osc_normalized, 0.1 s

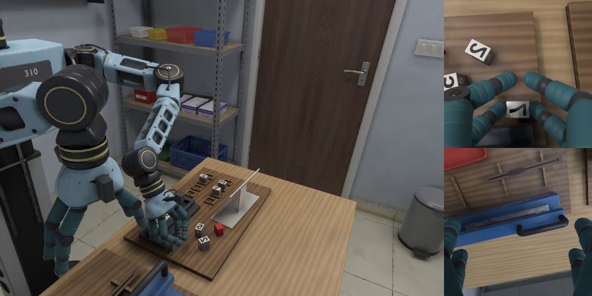R 589 -173 281, 0 0 -100, 21 98 0, 112, tips 19 -66 131, 19 66 131, -19 66 131, -19 -66 131. L 548 72 52, 51 -2 -86, -4 -100 0, 5, tips 19 13 128, 19 -9 127, -19 -19 130, -19 19 131. Base. Camera 915 -397 623, -42 78 -46, 87 49 5

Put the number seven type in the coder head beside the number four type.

[0.000, 0.000, 0.000, 0.000, 0.000, 0.000, -1.00, 0.000, 0.000, 0.000, 0.000, 0.000, 0.000, 0.000, 0.000, 0.000, 0.000, 0.000, 0.000, 0.000, 0.000, 0.000, 0.000, 0.000, 0.000, 0.97, 0.000, 0.000, 0.000, 0.000, -0.006, 0.002, 0.000, 0.000, 0.000, 0.000, 0.000, 0.000, 0.000, 0.000, 0.000]
